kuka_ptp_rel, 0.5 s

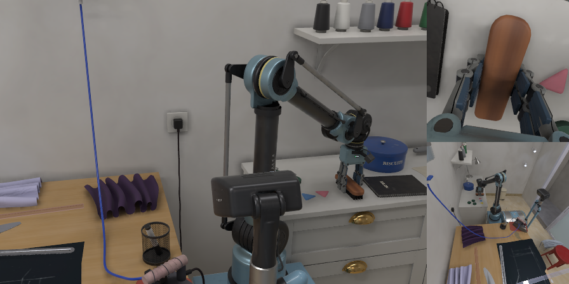R joints 62 1 122 0 90 -62, 485 -426 826, -1 0 -100, 0 100 0, 46. Camera -948 436 1636, 90 -21 -37, -22 -97 1

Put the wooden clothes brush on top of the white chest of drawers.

PTP_REL {A1 -0.01, A2 0.15, A3 0.41, A4 0.00, A5 -0.01, A6 0.01}
GRIP(36.7)
